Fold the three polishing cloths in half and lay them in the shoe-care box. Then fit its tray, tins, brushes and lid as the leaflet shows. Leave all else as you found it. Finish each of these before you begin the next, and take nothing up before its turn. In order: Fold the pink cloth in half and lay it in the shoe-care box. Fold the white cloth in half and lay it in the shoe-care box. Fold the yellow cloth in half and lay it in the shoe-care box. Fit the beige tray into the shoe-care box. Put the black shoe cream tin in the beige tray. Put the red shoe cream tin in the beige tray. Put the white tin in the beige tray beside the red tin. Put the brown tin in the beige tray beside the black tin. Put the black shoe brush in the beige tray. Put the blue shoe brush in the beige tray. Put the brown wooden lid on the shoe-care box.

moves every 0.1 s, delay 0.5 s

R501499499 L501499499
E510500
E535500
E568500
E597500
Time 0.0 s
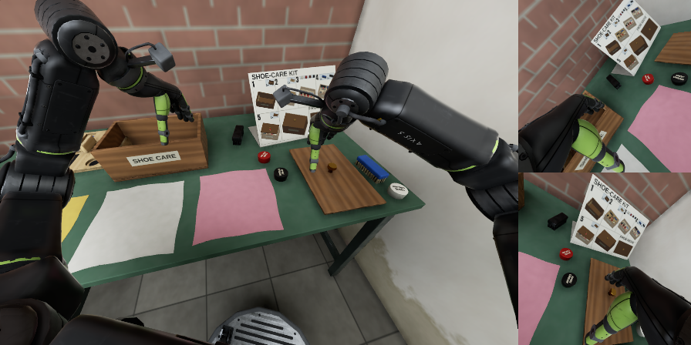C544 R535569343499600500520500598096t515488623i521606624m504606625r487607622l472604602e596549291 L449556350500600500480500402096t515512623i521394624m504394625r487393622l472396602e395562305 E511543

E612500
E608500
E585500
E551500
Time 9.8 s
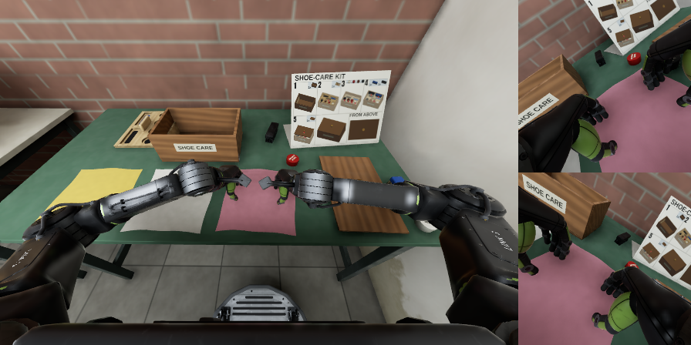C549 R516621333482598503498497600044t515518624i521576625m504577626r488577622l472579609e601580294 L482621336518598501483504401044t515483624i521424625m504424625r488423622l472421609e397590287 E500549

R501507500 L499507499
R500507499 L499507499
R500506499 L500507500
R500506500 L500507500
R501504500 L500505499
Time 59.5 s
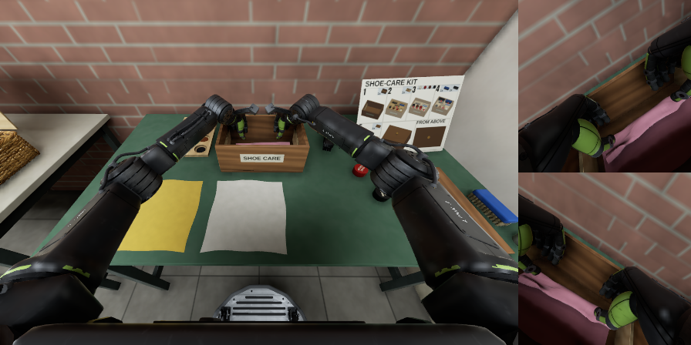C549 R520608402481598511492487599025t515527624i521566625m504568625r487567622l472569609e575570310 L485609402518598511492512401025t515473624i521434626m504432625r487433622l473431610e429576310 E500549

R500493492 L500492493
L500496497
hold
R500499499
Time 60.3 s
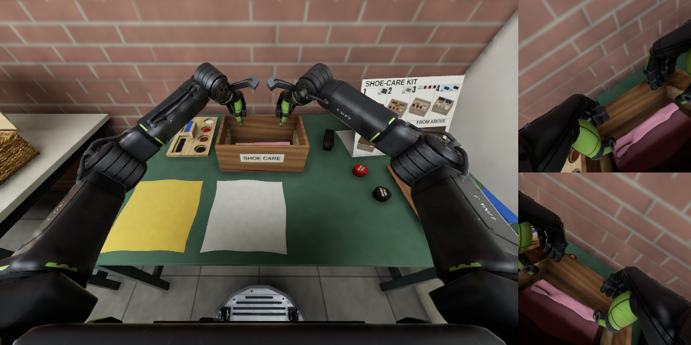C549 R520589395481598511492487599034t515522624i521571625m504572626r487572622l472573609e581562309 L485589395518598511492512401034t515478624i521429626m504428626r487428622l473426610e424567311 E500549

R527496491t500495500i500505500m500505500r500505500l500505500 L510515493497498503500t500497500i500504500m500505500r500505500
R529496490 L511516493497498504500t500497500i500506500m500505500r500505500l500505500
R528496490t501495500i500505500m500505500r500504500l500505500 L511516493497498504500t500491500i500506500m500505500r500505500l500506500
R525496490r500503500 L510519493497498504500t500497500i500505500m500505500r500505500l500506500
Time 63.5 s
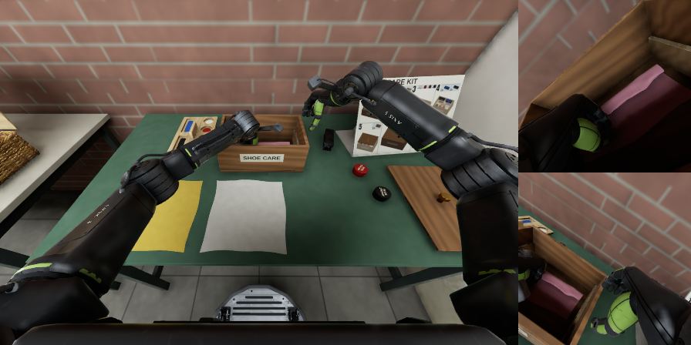C549 R544585386482598511491488599060t515509624i521584625m504584625r487585622l472587609e601561299 L494624390500600500500500400007t515464625i521442626m504442626r487442622l472440610e438578311 E500549

L499501502501500500500
L499501500
hold
hold
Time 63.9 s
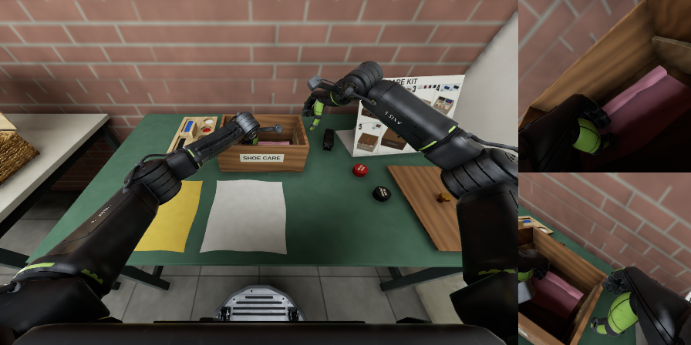C549 R544585386482598510491488599060t515509624i521584625m504584625r487585622l472587609e601561299 L494625393500600505500505400017t515469625i521437626m504437626r487437622l472435610e440578311 E500549

L499500500501500500500t500503500i500497500m500497500r500497500l500497500
L499500501t500506500i500495500m500495500r500495500l500494500
L499500501t500508500i500494500m500494500r500494500l500494500
L499500500499500500500t501507500l500495499
L499500500t500510500i500495500m500495500r500495500l501495499
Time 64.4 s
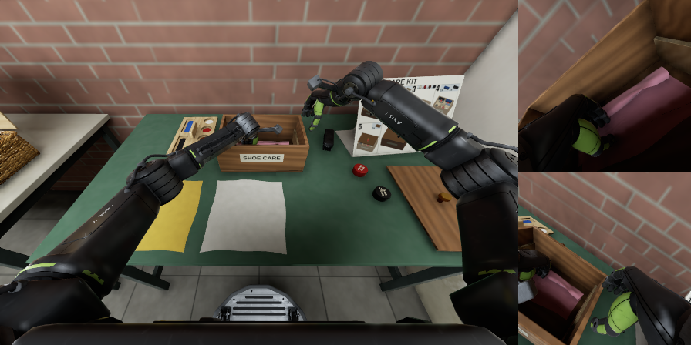C549 R544585386482598511491488599060t515509624i521584625m504584625r487585622l472587609e601561299 L494625395500600506500506400020t515471624i521436626m504436626r487435622l472434610e440579311 E500549

L499500500499500500500t500510500i500495500m500495500r500495500l501495500
Lt500512500i500494500m500494500r500494500l500494500
Lt501511500i500494500m500495500r500495500l500495500
L499500498499500500500t501513500i500492500m500492500r500494500l500494500
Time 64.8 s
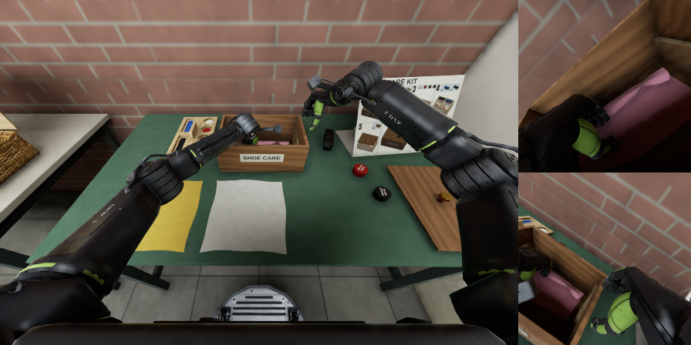C549 R544585386482598510491488599060t515509624i521584625m504584625r487585622l472587609e601561299 L494625395500600507500507400030t515476624i521430626m504430626r487430622l472428610e441579311 E500549

Lt501511499i500492499m500492499r500495500l500495500
L499499499t500511499i500492500m500491500r500493500l500495500
Lt500510499i500492500m500493500r500493500l500494500
L499499499t500509499m500493500r500494500l500494500
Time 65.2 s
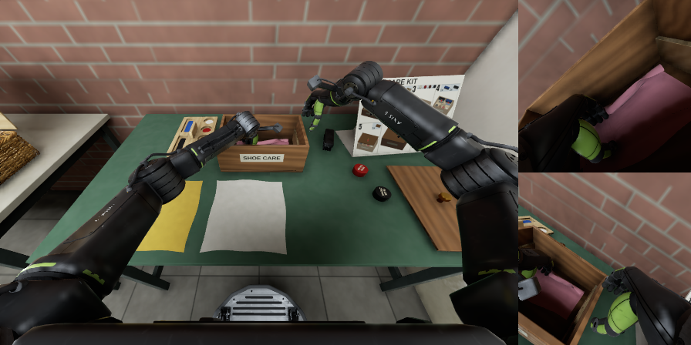C549 R544585386482598511491488599060t515509624i521584625m504584625r487585622l472587609e601561299 L494625396500600505500505400045t515485624i521424626m504424625r487423622l472421609e442578311 E500549

Lt500502501i500495500m500492500r500493500l500494499
L499499499499500500500t499497501m500495500
Lt499495501
hold
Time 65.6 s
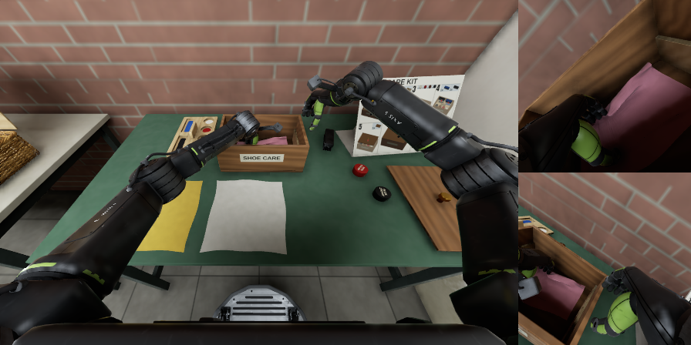C549 R544585386482598511491488599060t515509624i521584625m504584625r487585622l472587609e601561299 L494625396499600504500504400067t516497623i521415625m504415625r487416622l472414609e442578311 E500549

hold
hold
hold
Lm500501500
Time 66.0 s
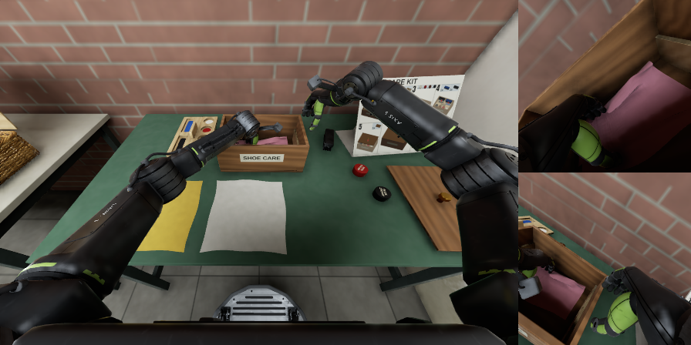C549 R544585386482598511491488599060t515509624i521584625m504584625r487585622l472587609e601561299 L494625396499600503500503400077t515500624i521409625m504408625r487408622l472407608e443578311 E500549

L499497499
L499494499
L499489500t500499500i500501500m500501500r500501500l500501500
L499484501
L499478501501500499500t500495500r500506500l500505501
L499472499t500490500i500504500m500503500
L497467497t500494500i500505500m500505500l500504501
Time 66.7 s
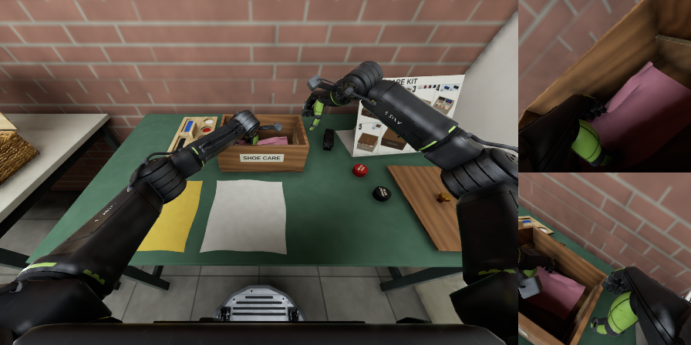C549 R544585386482598511491488599060t515509624i521584625m504584625r487585622l472587609e601561299 L494625396499600503500503400074t515498624i521409625m504408625r487408622l472407608e443577311 E500549

L495462496501500500500i500505500m500505500r500502500e492482504
L492460494502501499500t500497500i500505500m500505500r500505500l500505500
L489459493503503496500i500505500m500505500
L486463493502504493500t500495500i500505500m500505500r500505500l500505500
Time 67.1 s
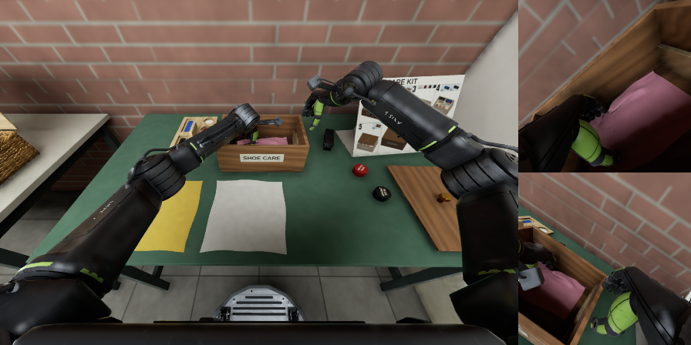C549 R544585386482598510491488599060t515509624i521584625m504584625r487585622l472587609e601561299 L494619396500600504500504400072t515497624i521409625m504409625r487410622l472409608e442575312 E500549

L484468493502504492500t500495500i500505500m500505500r500505500l500503500
L488478494501504494500t500501500i500501500m500501500
L494489496t500496500i500503500m500501500
Lt500499500m500503500
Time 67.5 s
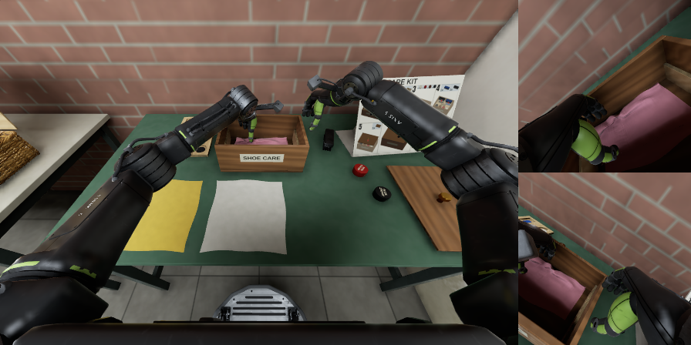C549 R544585386482598511491488599060t515509624i521584625m504584625r487585622l472587609e601561299 L492604395500600506500506400060t515490624i521415625m504415625r487415622l472414609e438569313 E500549

Lt500494500i500503500m500502500
Lt500500501i500501500m500502500
R495499495i500499500m500499500l500499500 L498499495t500501500
R489499487499500499500 L494499487500501500500t500502500i500499500
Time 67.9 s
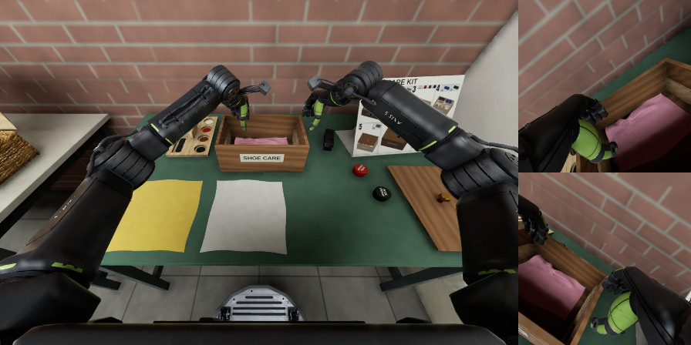C549 R544585386482598511491488599060t515509624i521584625m504584625r487585622l472587609e601561299 L487591393510599508495509401050t515485624i521421625m504420625r487422622l472419609e428567312 E500549

R483500478t500504500i500498500r500499500l500498500 L490498477500502499500r500499500
R476500471t500509499i500496500m500498499 L487498468500503499500t500501500
R473501467499499499500t500502500i500498500m500499500r500497500l500498500 L485498464500503499500i500499500m500499500l500499500e469507487
R472501466499499498500t500507500i500495500m500496500r500498500e496504502 L485498463500503499500e469505486
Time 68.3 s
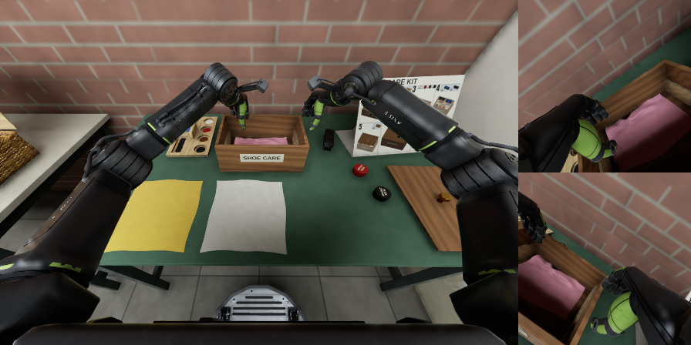C549 R544585386482598510491488599060t515509624i521584625m504584625r487585622l472587609e601561299 L487590392511599508494509401044t515482624i521423625m504422625r487422622l472419609e427567312 E500549

R472501467t500498500i500499500m500498500r500498500l500498500 L486498463500504499500t500501500r500499500
R472502467499499499500 L486499463499504499500
R473503466498499499500t500497500m500499500r500498500 L486500463499503499500t500501500i500499500m500499500
R475505466 L487502462499503499500
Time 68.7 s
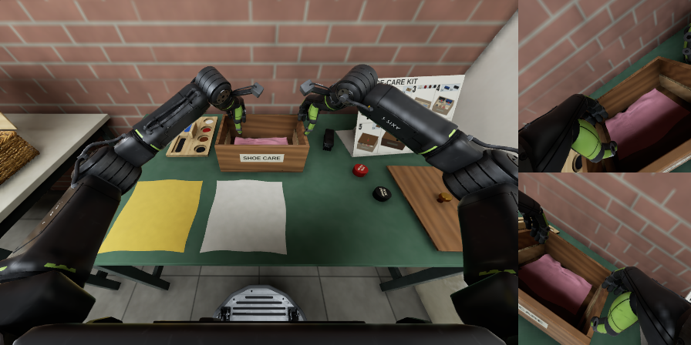C549 R537586378482598510491489599055t515513624i521582625m504583625r487584622l472585609e602562298 L484590384512599508492509401046t515484624i521422625m504422625r487422622l472420609e419570309 E500549

R478508465499499499500l500499500 L490505462
R482512464498499499500t500501500i500499500 L492508462498502500500
R486514465 L494513462
R488517464 L496516463498501500500e485506484
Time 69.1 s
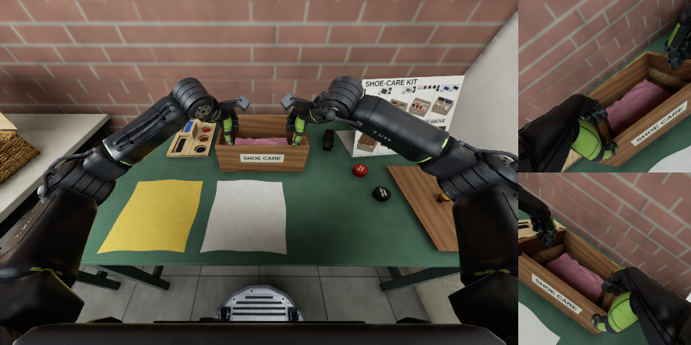C549 R526587365484598509490490599050t515515624i521579625m504580625r487582622l472583609e600563299 L478590368514599508487509401048t515485624i521422625m504422625r487421622l472419609e406572302 E500549

R489519463499500500500 L498517463e485505484
R489520464 L498518462498500500500
R490522466498500500500 L498520464
R492524469 L499523468
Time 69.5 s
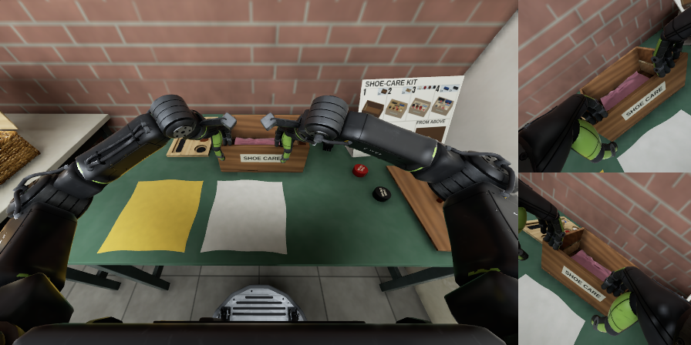C549 R516591350486599506488492599051t515514624i521580625m504580625r487580622l472582609e598565301 L473592352515599506484509402049t515485624i521421625m504421625r487421622l472419609e397575295 E500549

R493529474499499500500 L501528474499501501500
R495535480 L502535480
R497537486 L502538486
R498535492 L502536492
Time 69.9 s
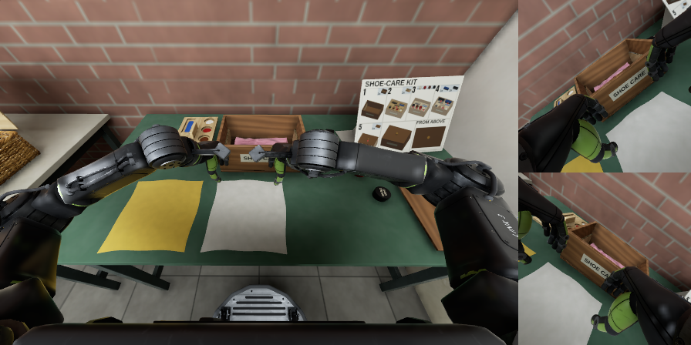C549 R511599335486599505489493599050t515514624i521579625m504580625r487580622l472582609e596570301 L471600336515599504483507402049t515485624i521421625m504421625r487421622l472419609e390578288 E500549

R499529496 L501529496
R500521498 L501521498
R501512499 L500512499
hold
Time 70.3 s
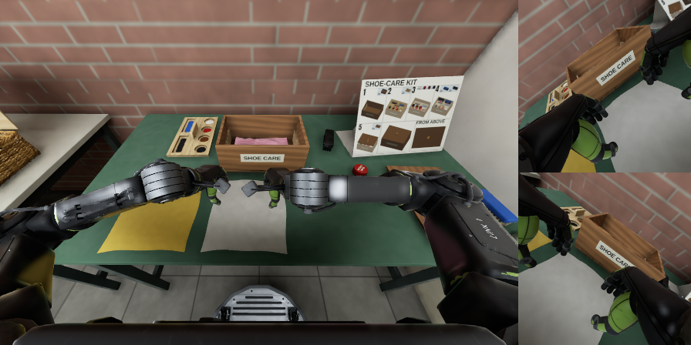C549 R508612324486599504488495599050t515514624i521579625m504580625r487580622l472582609e594578300 L471613325514599503482505402049t515485624i521421625m504421625r487421622l472419609e387584281 E500549

R501500499 L500500500
hold
hold
hold
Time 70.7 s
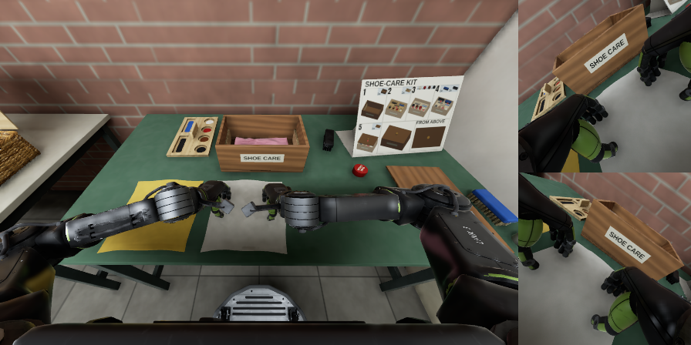C549 R507625322486599504488495599050t515514624i521579625m504580625r487580622l472582609e594584297 L472626323514599502482505402049t515485624i521421625m504421625r487421622l472419609e387590276 E500549

L501499499
R501499500 L502498499
R502499500
hold
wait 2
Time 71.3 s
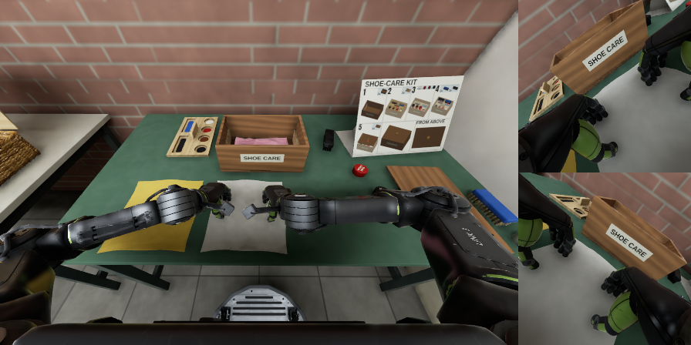C549 R507627322486599504488495599050t515514624i521579625m504580625r487580622l472582609e594585297 L472627323515599502482505402049t515485624i521421625m504421625r487421622l472419609e387591275 E500549

R499501499 L500501499
R499503500501500500500 L500503499501500500500
R499504499 L499503499
R500503499 L500502499
hold
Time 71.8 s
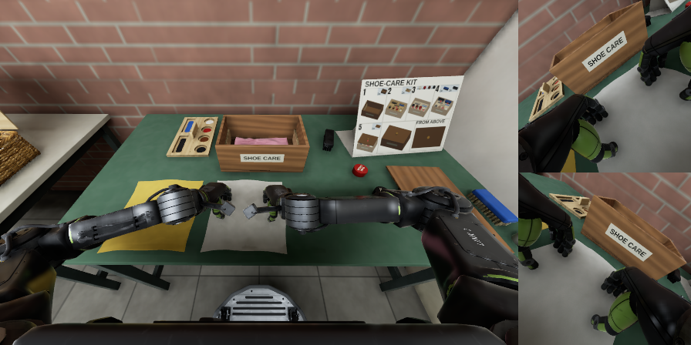C549 R508627322486599504488495599050t515514624i521579625m504580625r487580622l472582609e594585297 L472627323515599502482505402049t515485624i521421625m504421625r487421622l472419609e387591276 E500549

hold
hold
R501500500t500503500i500499500m500499500r500494500l500494500 Lt500497500i500502500m500501500r500505500l500506500
R501499501t500508500i500496500m500498500 L500500500t501492500i500504500m500502500
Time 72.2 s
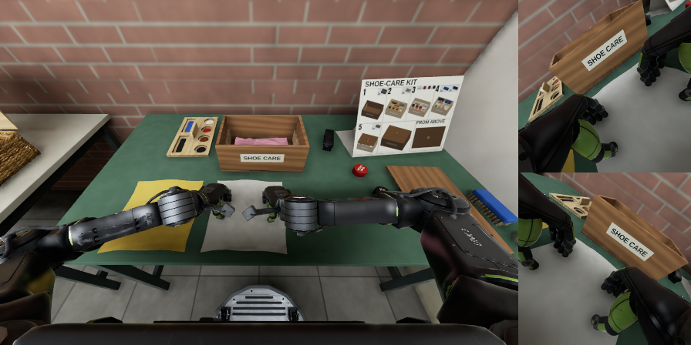C549 R507628322486599504488494599050t515514624i521579625m504580625r487580622l472582609e594586296 L472628323515599503482506402049t515485624i521421625m504421625r487421622l472419609e387591275 E500549

R501499502t501514498i500493499m500497499 L500500501501500500500t500497500i500501500m500501500r500505500
R500500502501500500500t501513498i500493499m500496499r500497500l500498500 L500500502t501492499i500503499m500502499r500503500
R500499501t501513497i500492499m500494499r500496500l500497500 L500500502t500499500i500501500m500501500r500503500l500502500
R500499501501500501500t499496501i500499501m500497501r500498500l500498500 L500500503501499500500t500493499i500504500m500501500
Rt499493502m500497501 Lt499496500m500504500
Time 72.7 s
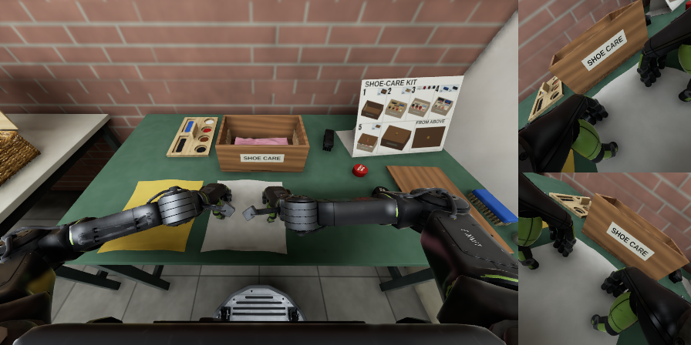C549 R507628322486599504488494599049t515514624i521578625m504579625r487577622l472578610e594586296 L472628323515599503482506402048t515485624i521422625m504421625r487423622l472422609e387591275 E500549

R501500501501501500500t499497502i500501501m500501501r500498500l500498500 L501500501501500500500i500505500m500504500r500502500l501502500
R500499501t500499501i500498500m500496500 L501500502502500500500t500496500i500504500m500504500
R500499501501500500500t500504500m500499500r500495500l501495500 L500500502t500495500i500504500m500504500r500503500l500504500
R500500502502500500500t501509498i500494499m500496499r500495500l501495500 L500501502t500499500i500503500m500504500l500503500
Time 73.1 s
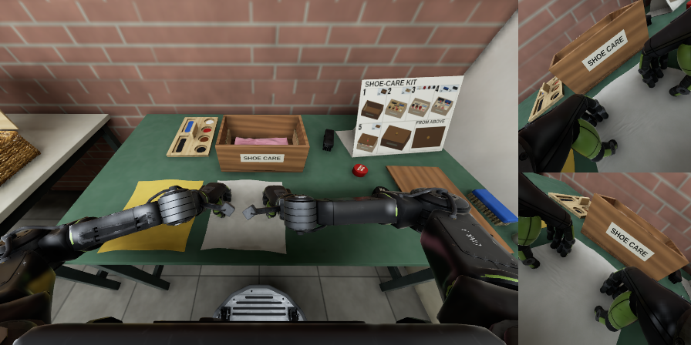C549 R507628323486599505488493599026t516531622i521569624m504574624r487572622l472574609e594586297 L472628324515599504482506402043t516482624i521425625m504423625r487428622l472425609e387591275 E500549

R501500502t501511498i500494499m500497499r500495500l500495500 L500501503502500500500i500504500m500504500r500504500l500504500
R501499502501500501500t499501500i500497500m499496500r500498500l500499500 Lm500504500
R500499502502500501500t499499502i500498501m499497501r500498500l500498500 L500501502502500499500i500504500m500504500r500504500l500504500
R500500501m500497501 L500501502t499497499m500504500e498497500
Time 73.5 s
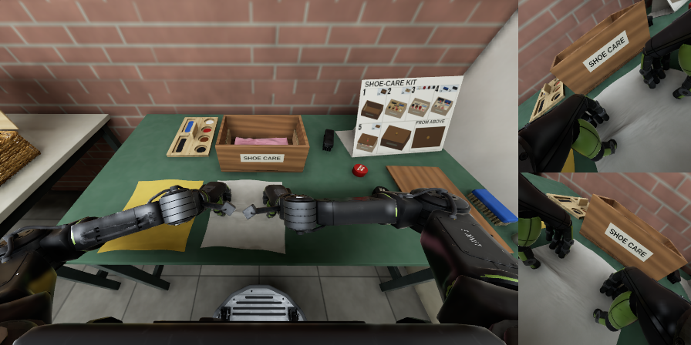C549 R507628324486599506489492599031t515525624i521570625m504571625r487570622l472572609e594586297 L472628325515599505483508402037t515481624i521430625m504427625r487430622l473428609e387592276 E500549

R500500501502500500500t500499500i500501500m501500500r500496500l500496500 L500502502502500500500t500493499i500501500m500499500r500504500l500504500
Rt501507498i500496499m500497499r500495500l500495500 L500502502t500487499i500503499m500501500r500504500l500503500
Rt500500499i500499500m500498500r500501500l500501500 Lt500494500i500501500r500504500l500504500
Rr500502500l500502500 Lt500487499i500504499m500503500
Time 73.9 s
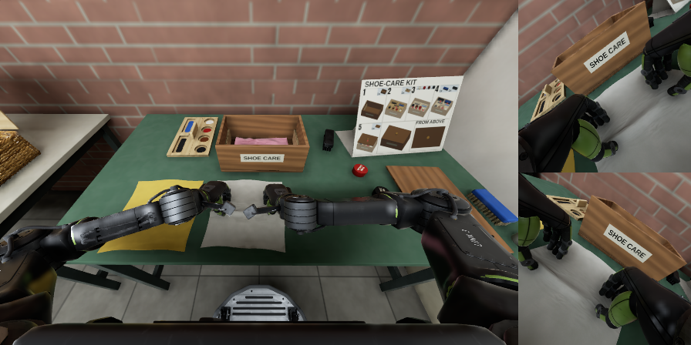C549 R508628325485598509489490599020t516532623i521565625m504568625r487565622l472567609e594586296 L472628326515599507483509402036t515484625i521434625m504433625r487434622l472432609e387592276 E500549

Rt499497501 Lt500497500i500499501r500497500l500497500
R500499500m500499500 Lt500490499i500501500m500501500r500501500l500501500
Rt500498501 Lt499497500i500498500r500499500l500499500
Lt500490499i500503499m500501500r500504500l500504500
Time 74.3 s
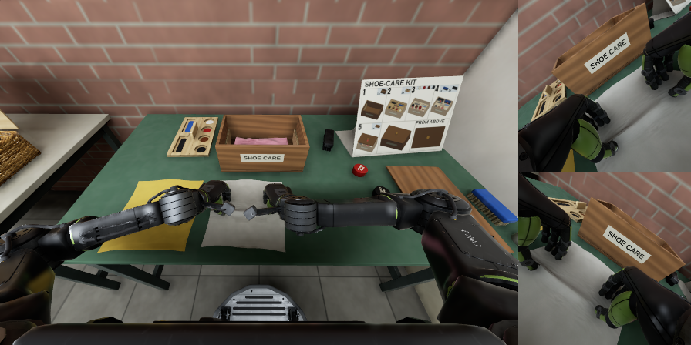C549 R508628326485598511489488599016t515533624i521563625m504565625r487561622l472563610e594586296 L472628327515598508483510402031t515482624i521437625m504434625r487438622l472436609e387591276 E500549

Rt500497501 Lt500497500i500499500m500499500r500499500l500499500
Lt500491499i500503500m500501500r500502500l500502500
Lt499499500i500498501m500500501r500496500l500496500
R501498499t500496501i500501500m500501500r500501500l500501500 Lt500492499i500501500m500501500r500502500l500502500
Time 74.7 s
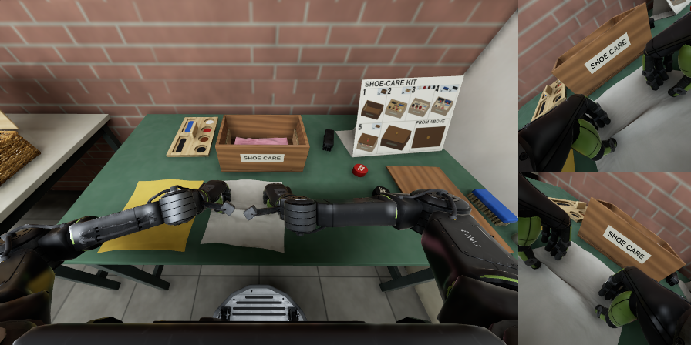C549 R507628326485598511489488599016t515532624i521563625m504564625r487563622l472565610e594586296 L472628327515598508483511402026t516478624i521438625m504436625r487439622l472437609e387591276 E500549

R502495499t500495501 Lt500496500r500501500l501501500
R502492498498500500500t500488500i500509500m500509500r500509500l500509500 Lt500490498i500504499m500502499r500504500l501504500
R502491496496500499500t500492499 Lt499497500i500498500m500499500r500496500l500496500
R502493495496499499500t500494499i500508500m500508500r500508500l500508500 Lt499497500l500495500
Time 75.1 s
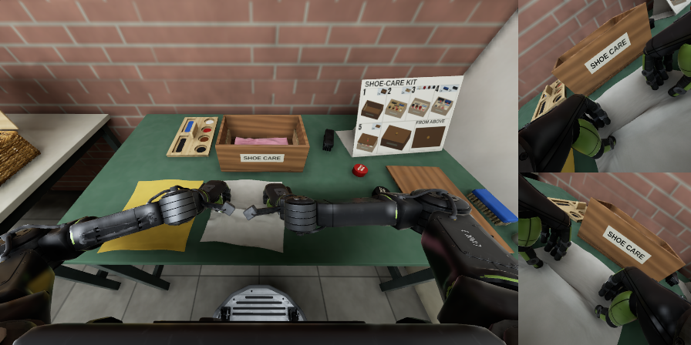C549 R507628326485598511489488599017t515531624i521563625m504563625r487563622l472565610e594586296 L472628327515598508483511402021t516474624i521439625m504437625r487440622l472438609e387591276 E500549

R501497495497499500500t500493500i500509500m500509500r500509500l500509500
R501502496498500500500
R501506498t500495500i500505500m500505500
R500507499
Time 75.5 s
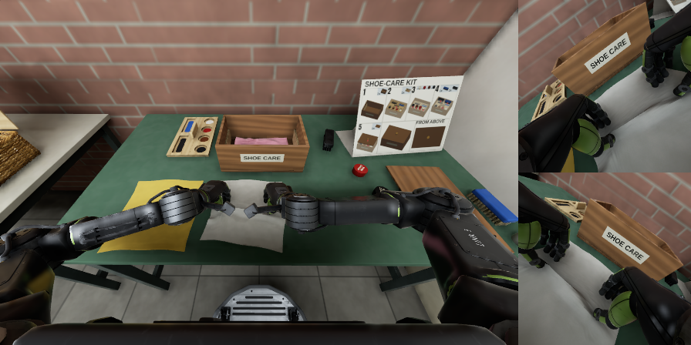C549 R508626325485599509489490599030t515523625i521568625m504568625r487568622l472571610e595585296 L472628327515598508483511402015t516469624i521441625m504438625r487441622l473440609e387591276 E500549

R500506500
R500504500
hold
Rt500505500i500498500m500499500r500494500l500494499
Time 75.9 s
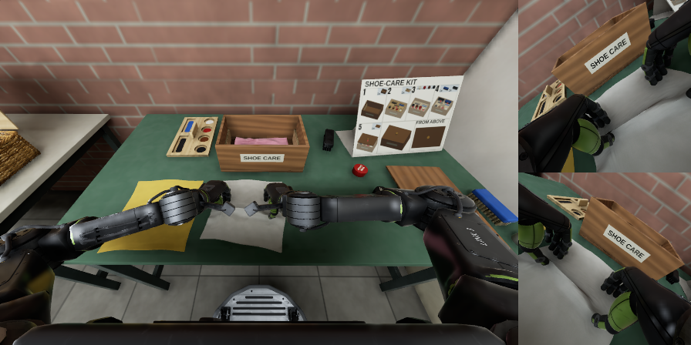C549 R508626323486599504488494599047t515516625i521578626m504578625r487579622l472581610e595584297 L472628327515598508483511402018t515469624i521437625m504436625r487436622l473434609e387591275 E500549

Rt501509499i500496499m500498499
R501500501501500500500t501514498i500494499m500497499 Lt499500500
R501500502t501518497i500492499m500495499
R500500502502500500500t500511498m500496500r500498499l500498500
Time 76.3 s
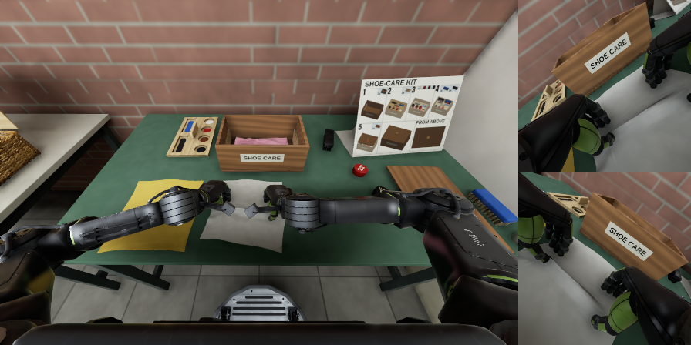C549 R508628323486599504488494599050t515514624i521579625m504579625r487579622l472581610e595585296 L472628327515598508483511402017t515469624i521437625m504436625r487436622l473434609e387591276 E500549

Rt499493502i500501501m500498501r500500499l500501500
R500499501t499493502i500502501m500501501r500496500l500496500 L500500500499500500500
R500499501501500501500t500492502i500501501m500498501r500499500l500499500
R501500501t500498501m500499500r500496500l500495500 L500500500499500500500
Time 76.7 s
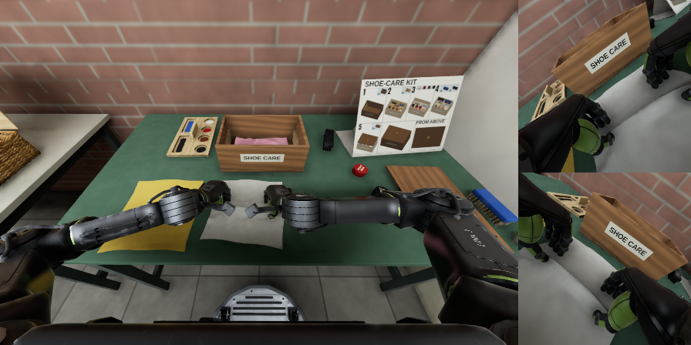C549 R509628324486599505488493599036t516524623i521574625m504577624r487574622l472575609e595585296 L472628327515598508483511402017t515469624i521437625m504436625r487436622l473434609e387591275 E500549

R501500501501501500500t500504499i500497499m500498499r500497500 L500500500
Rt500501501i500496500m500495500 L501500501499500501500
R500500501502500500500t500503500i500497500m500498500r500497500l501498500
R500500502t500507499i500496500m500498500l501498500 L500500501500500500500
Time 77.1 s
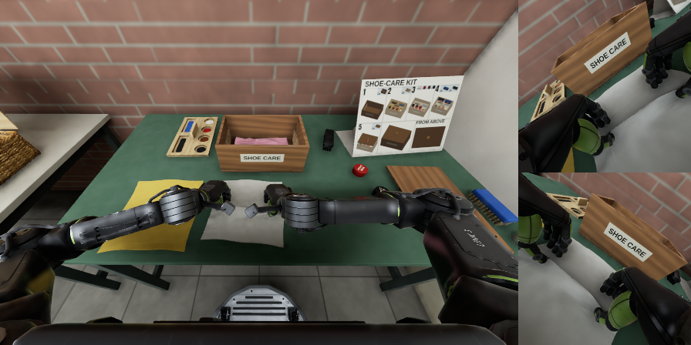C549 R508628325486599507488492599032t515526624i521572625m504574625r487571622l472573609e595585296 L472628327516599507483510402018t515470624i521437625m504436625r487436622l473434609e387591276 E500549

R501501502502500500500t501515496i500492498m500496499r500496500l500496500 Lt499499500
Rt501513496m500496499 L500500501
R500499501502501501500t501511497i500493498m500495499r500497500l500497500 L500500501
R500499501502501501500t499492503i500501502m500498501r500499500l500499500 L500500501
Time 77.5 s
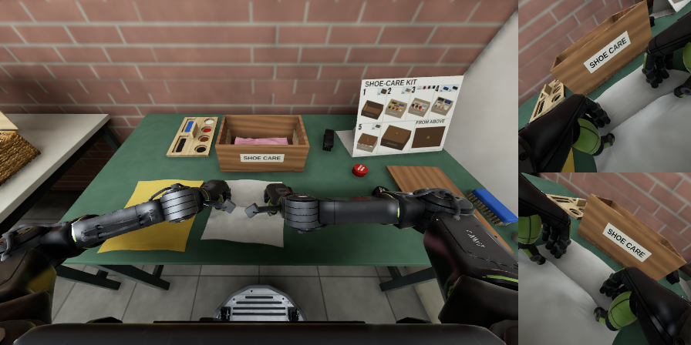C549 R508628325485599508489490599028t515527624i521569625m504570625r487568622l472570609e595585296 L472628327515599506483508402018t515470624i521437625m504436625r487436622l473434609e387591276 E500549

R500499500501500500500t499492503i500504502m500501501r500498500l500498500
Rt500500501i500499500m500499500r500497500l500497500 Lt499497500
Rt499494502i500501500m500498500r500501500l500501500
Lt500496499
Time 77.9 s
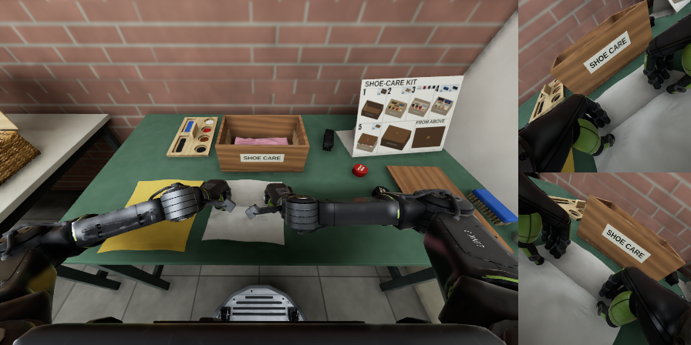C549 R509629326485598510489488599010t516539621i521561624m504566624r487564622l472566609e595586296 L472628327515599506483508402019t515471625i521437625m504436625r487436622l473434609e387590277 E500549

hold
Rt499494501 Lt500496499
Rt499494501
Rt499493501
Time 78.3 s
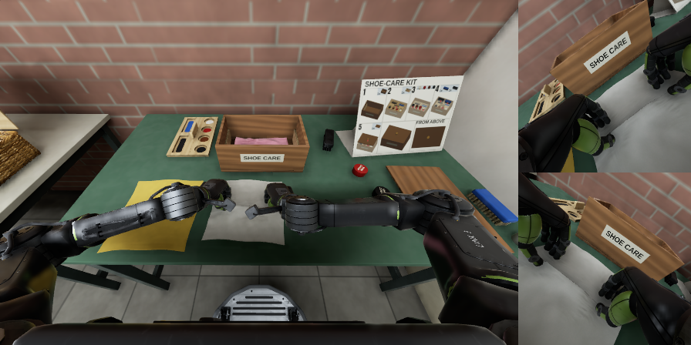C549 R508628327485598512490487599012t516536623i521561625m504565625r487561622l472563609e595586296 L472628328515599506483508402020t515472625i521437625m504436625r487436622l473434609e387590277 E500549

hold
R501499499t500494501 L500499500
R501495499t500494501 L500495500
R501491498499500500500t500491500i500504500m500504500r500504500l500504500 L500492499t500502499i500495500m500496500r500496500l500496500
R500490496497499500500t500496500 L501492497499500500500t500505500
R500493495497499499500t500496499i500507500m500507500r500507500l500507500 L501494496498500500500t500509500i500492500m500493500r500492500l500493500
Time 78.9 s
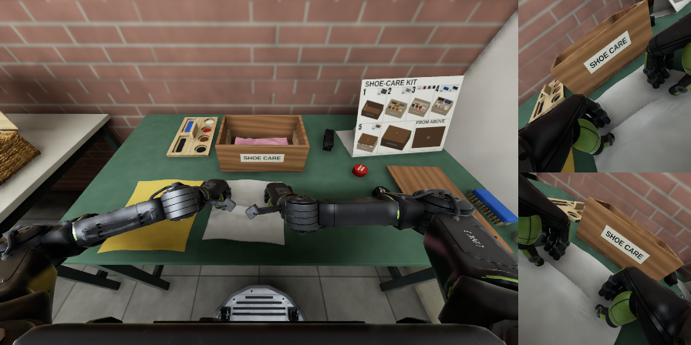C549 R508628327485598512490487599016t515532624i521563625m504563625r487564622l472566609e595586296 L472628328515599506483508402018t515470625i521437625m504436625r487436622l473434609e387590277 E500549

R500497495498500499500t500499500 L501497496
R500502496498500500500 L500501496499501501500t500505500l500496500
R500506497 L500505497
R501507499 L500506499
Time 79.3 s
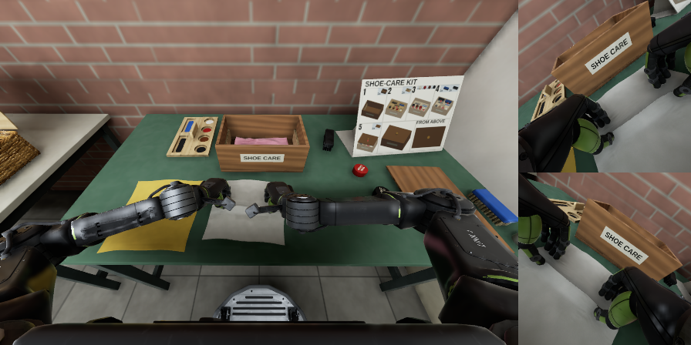C549 R509627326485598511489487599024t515525625i521564625m504564625r487565622l472567609e595585296 L472627328515599506483508402017t515468624i521436625m504436625r487436622l473434609e387590277 E500549

R500506499 L500505499
R500504499 L500503499
hold
Rt501504500i500499500r500494500l500495500 Lt500498500r500505500l500505500
